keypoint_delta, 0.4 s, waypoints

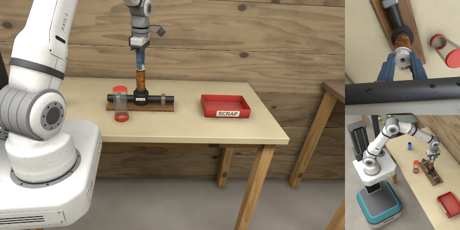R -116 357 990, -1 100 0, -20 0 -98, 27. Base. Camera 552, 3 52 86, 100 -5 0

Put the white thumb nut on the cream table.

R500496500482501473518501528 B500500500
